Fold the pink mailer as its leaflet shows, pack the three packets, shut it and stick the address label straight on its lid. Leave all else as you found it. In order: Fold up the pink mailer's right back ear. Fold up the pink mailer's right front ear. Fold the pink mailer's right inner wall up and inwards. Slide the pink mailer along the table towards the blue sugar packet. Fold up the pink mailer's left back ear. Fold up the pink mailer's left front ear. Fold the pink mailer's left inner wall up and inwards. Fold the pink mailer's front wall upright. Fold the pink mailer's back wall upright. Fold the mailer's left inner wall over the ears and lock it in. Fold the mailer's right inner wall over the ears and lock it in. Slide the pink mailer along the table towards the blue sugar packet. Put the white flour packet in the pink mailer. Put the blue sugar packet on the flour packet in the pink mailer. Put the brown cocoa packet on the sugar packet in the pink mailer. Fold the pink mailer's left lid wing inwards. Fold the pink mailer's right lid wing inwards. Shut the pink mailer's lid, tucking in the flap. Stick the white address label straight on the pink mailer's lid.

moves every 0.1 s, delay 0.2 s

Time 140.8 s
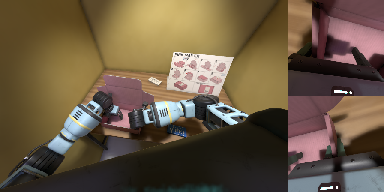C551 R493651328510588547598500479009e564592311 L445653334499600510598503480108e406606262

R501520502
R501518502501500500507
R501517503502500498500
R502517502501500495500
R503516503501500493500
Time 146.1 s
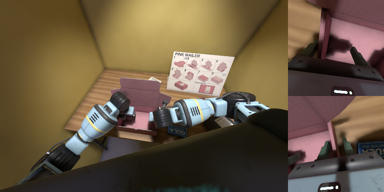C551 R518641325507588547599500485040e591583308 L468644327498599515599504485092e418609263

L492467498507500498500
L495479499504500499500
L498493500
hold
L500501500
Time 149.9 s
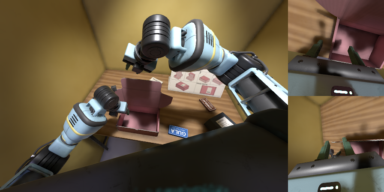C551 R483567346463577553590544498040e577552321 L463626326503596527599501485080e410607264

B539500553
B532500543
R500498496 B519500526
hold
hold
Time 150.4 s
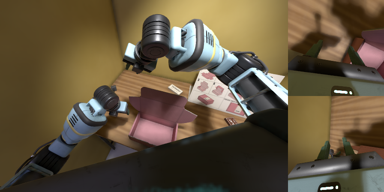C551 R483568346463577552590544498040e578552319 L464627325504596527599500485080e411607262

hold
hold
hold
hold
hold
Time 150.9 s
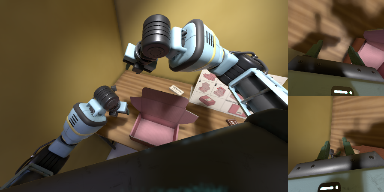C551 R483568346463577552590544498040e576552322 L463627325504596527599500485080e410607263

hold
hold
hold
R516513509499496496504
R532525518498492492509
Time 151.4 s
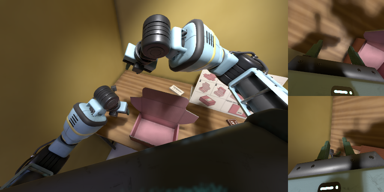C551 R483568346463577552590544498040e576552322 L463627325504596527599500485080e410607263

R539530522497491491500
R538529521498490491504
R537530520498490491500
R537529521498491491505e525503488
R537529521498491491500
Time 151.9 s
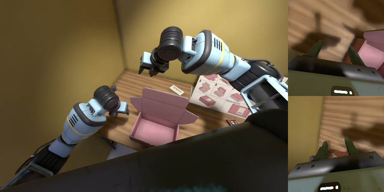C551 R500581355467584544594531511053e589556317 L463627325504596527599500485080e410607263

R538529521498490491504
R538530521497490490500
R537528521498491490504
R537529521498491491500
R538529521498491491505
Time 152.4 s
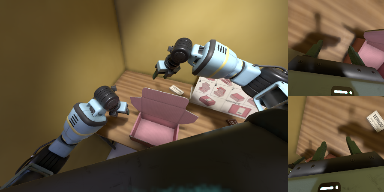C551 R521598367476591535595515527066e601559311 L463627326504596527599500485080e410607263

R538529521498491490500
R538529522498490490504e502501499
R538528522498490491500
R538527522498491491505
R538529521498491491500
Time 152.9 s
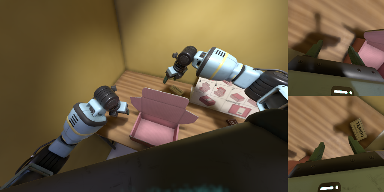C551 R542614379486595527590501544075e604561308 L463627325504596527599501485080e410607263

R537529521498490491504
R537528522498490490500
R535526520498491491500
R522516512499495494500
R508505504
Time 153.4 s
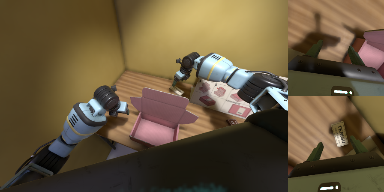C551 R563629390498598521580489559084e600565310 L463627325504596527599501485080e410607263

hold
hold
hold
hold
R500518501497499503500
R500535501494499506497
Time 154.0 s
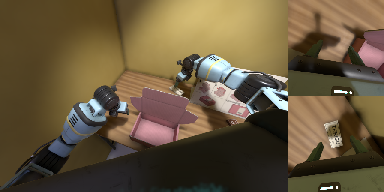C551 R567632392501598520578486562084e598566311 L463627325504596527599500485080e410607263

R500541500492500507500
R500535502494500505500
R500528501497499503500
R499521499
R500511500
